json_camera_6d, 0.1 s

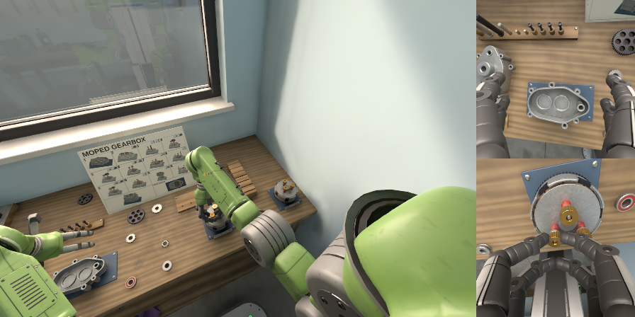R -99 226 711, 9 87 48, 96 -20 19, 11, tips 18 -14 145, 18 13 145, -18 5 141, -18 -5 142. L -554 281 572, -29 41 86, 89 -20 40, 126, tips 18 74 147, 18 -74 147, -18 -74 147, -18 74 147. Base. Camera 772, 0 -70 -72
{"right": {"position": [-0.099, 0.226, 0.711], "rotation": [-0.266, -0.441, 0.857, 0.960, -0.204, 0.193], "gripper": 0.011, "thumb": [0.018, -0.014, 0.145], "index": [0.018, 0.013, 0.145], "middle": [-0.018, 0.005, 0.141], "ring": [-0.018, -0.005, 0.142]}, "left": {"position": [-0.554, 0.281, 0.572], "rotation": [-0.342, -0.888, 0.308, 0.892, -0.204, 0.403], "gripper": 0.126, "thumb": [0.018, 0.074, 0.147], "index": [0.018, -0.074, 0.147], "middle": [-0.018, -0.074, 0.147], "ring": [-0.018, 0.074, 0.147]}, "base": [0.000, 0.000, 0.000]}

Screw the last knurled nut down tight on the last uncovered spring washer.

{"right": {"position": [-0.107, 0.227, 0.710], "rotation": [0.233, -0.439, 0.868, 0.969, 0.174, -0.173], "gripper": 0.000, "thumb": [0.018, 0.006, 0.136], "index": [0.018, -0.017, 0.129], "middle": [-0.018, -0.014, 0.130], "ring": [-0.018, 0.015, 0.131]}, "left": {"position": [-0.554, 0.282, 0.571], "rotation": [-0.342, -0.888, 0.308, 0.892, -0.204, 0.403], "gripper": 0.126, "thumb": [0.018, 0.074, 0.147], "index": [0.018, -0.074, 0.147], "middle": [-0.018, -0.074, 0.147], "ring": [-0.018, 0.074, 0.147]}, "base": [0.000, 0.000, 0.000]}
